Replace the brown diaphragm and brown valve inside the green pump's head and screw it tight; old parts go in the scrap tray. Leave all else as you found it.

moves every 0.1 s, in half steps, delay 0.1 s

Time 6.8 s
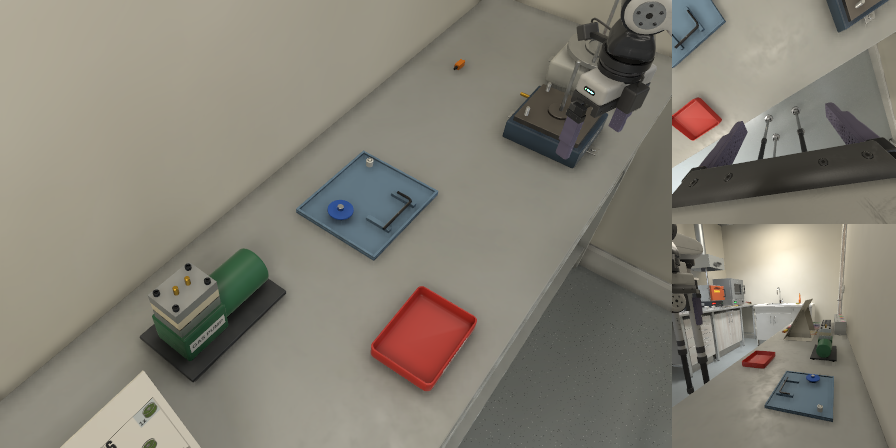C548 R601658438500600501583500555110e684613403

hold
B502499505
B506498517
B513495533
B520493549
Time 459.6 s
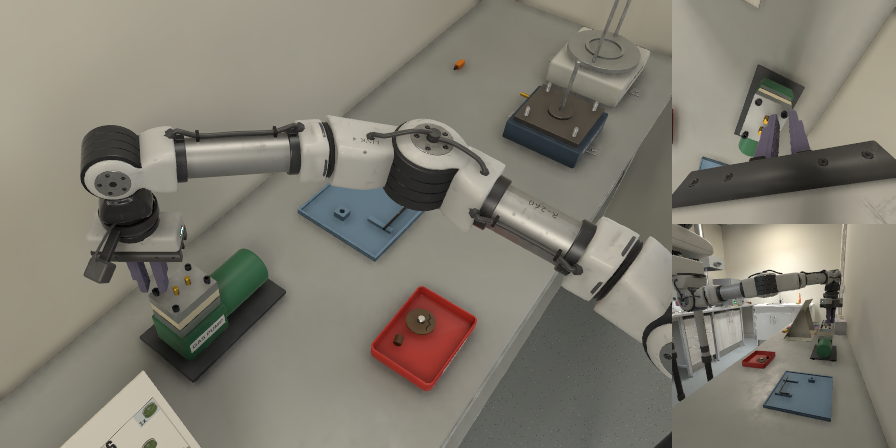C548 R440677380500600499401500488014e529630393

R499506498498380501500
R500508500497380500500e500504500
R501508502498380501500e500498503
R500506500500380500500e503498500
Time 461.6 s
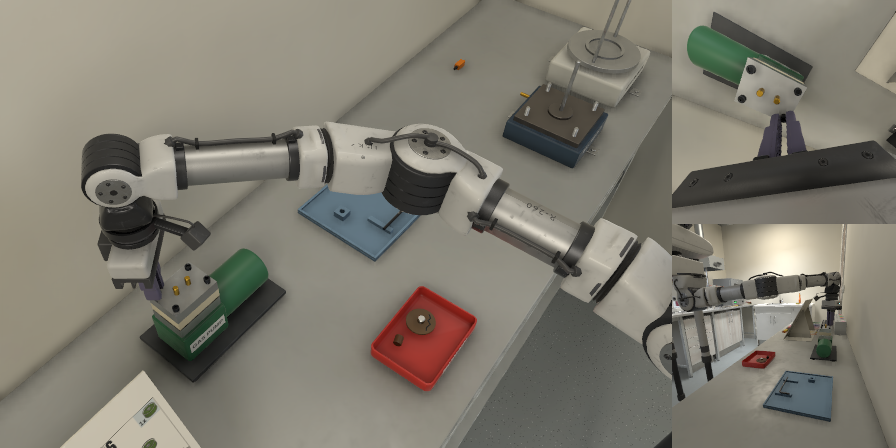C548 R439680380500600500501500400009e528632393

R500500500500612500500e500496500
R499500498500626500500
R499500498502630499500
R499500498502630499500e497498497
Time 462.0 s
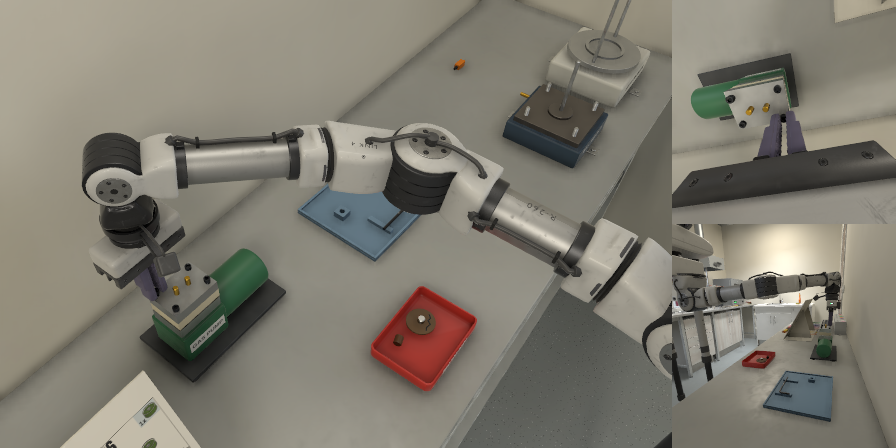C548 R440680380500600499432499426009e528631393

R499500498503630500500
R499500498503628500500
R499500498500628500500e500496500
R499500498500630500500
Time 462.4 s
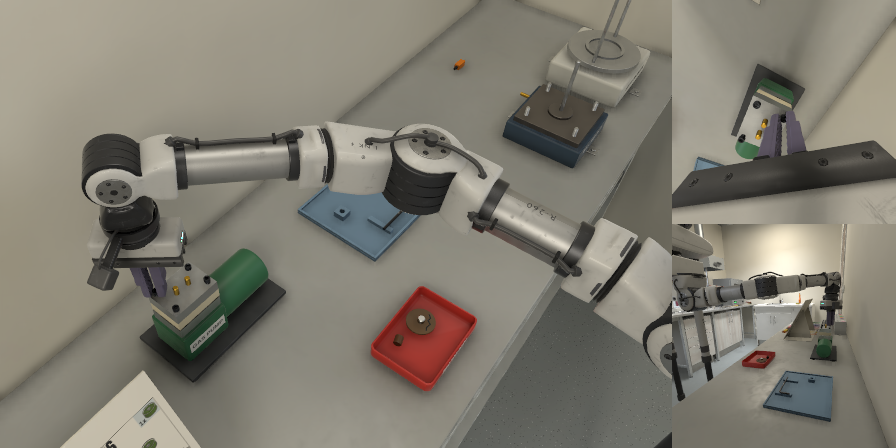C548 R440680380500600500400500507009e528632393

R499500498501630502500
R499500498503630500500e499494498
R499500498500630500500
R497500500500630500500
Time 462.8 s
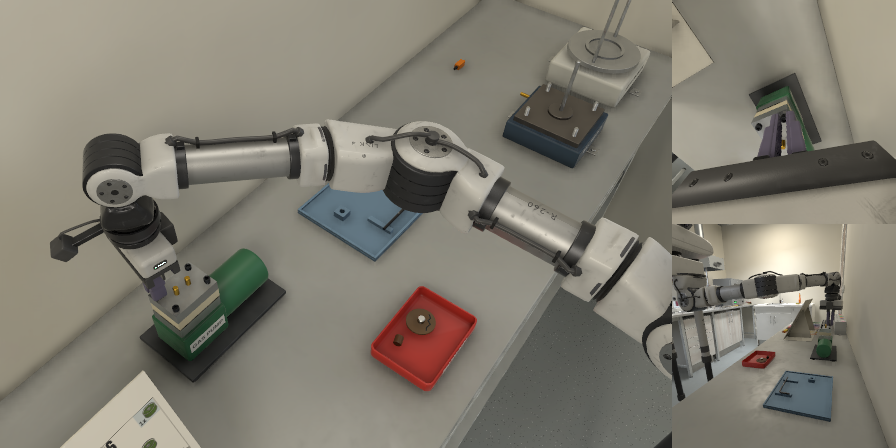C548 R440680380500600500443500583008e529631393

R497500500500628500500e499496498
R497500500503628500500
R497500500503630500500
R497500500503630500500e502496499
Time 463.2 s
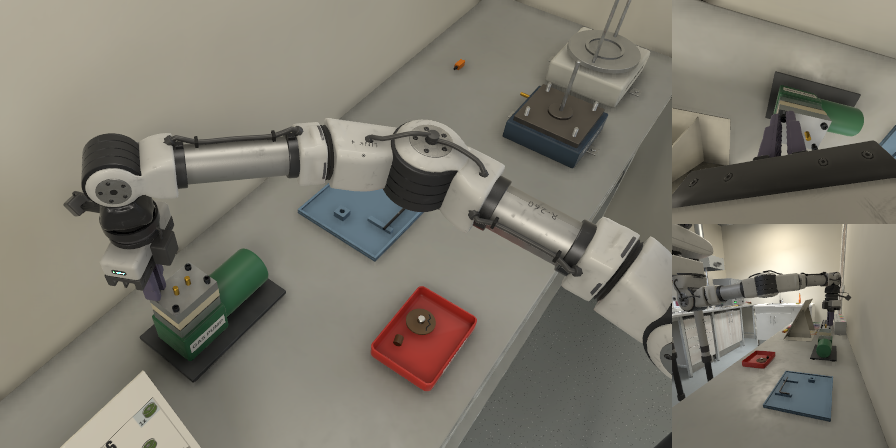C548 R440680380500600500529500596008e528630393

R497500500501630502500
R497500500501630502500
R497500500501630502500e501496502
R497500500503628500500
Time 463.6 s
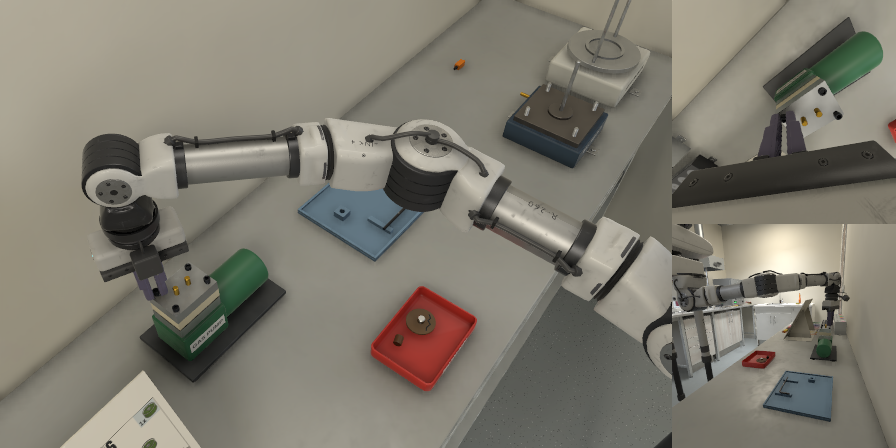C548 R440680379500600499593500537008e528630393

R498500501503628500500e502488499
R498500501503630500500
R498500501501630502500
R497500500501630502500e500496500
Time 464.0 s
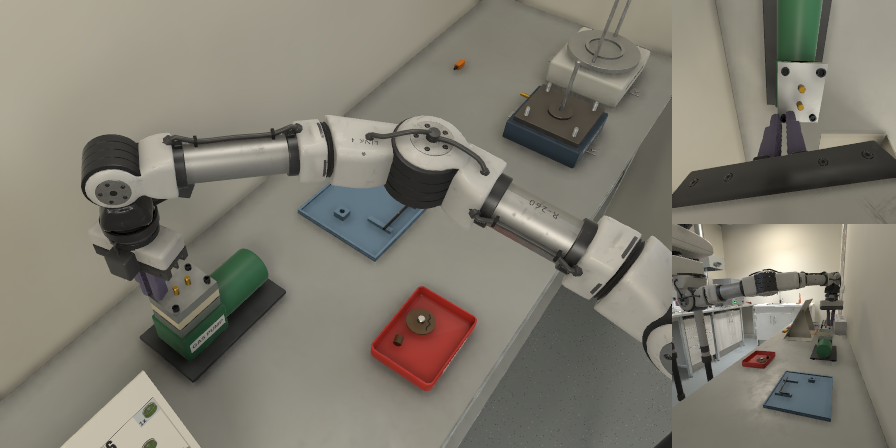C548 R440680379500600500587500450008e529628393

R497500500500602500500
R500500500500556500500
hold
hold
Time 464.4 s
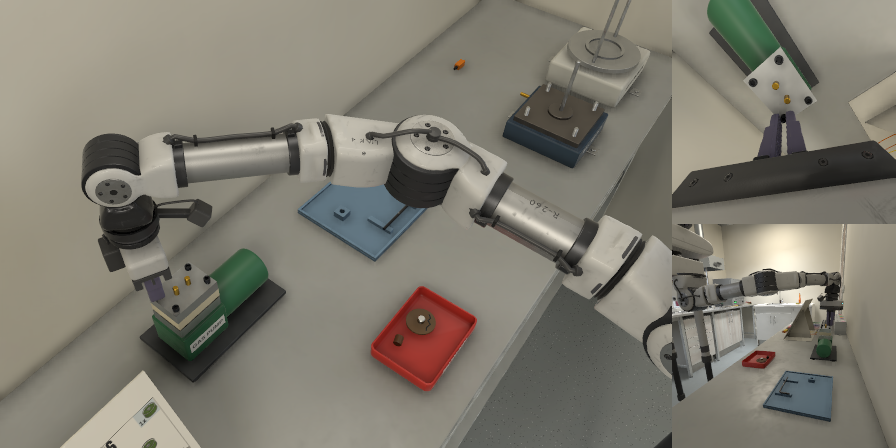C548 R440680380500600499545499411008e529628393

hold
R499500498500500500510
R500500500500500500506
hold
hold
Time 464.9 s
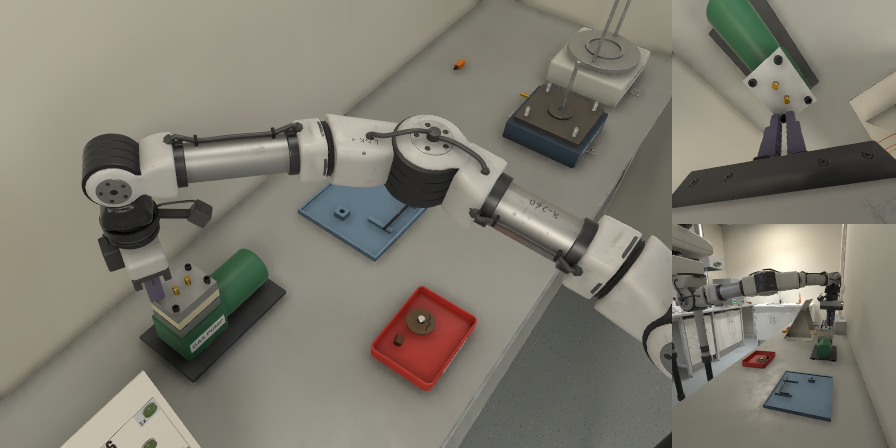C548 R440680380500600499545499411015e529628393

hold
hold
R500500500500472500500
R500500500500426500500e499500498
R499500498500388500500
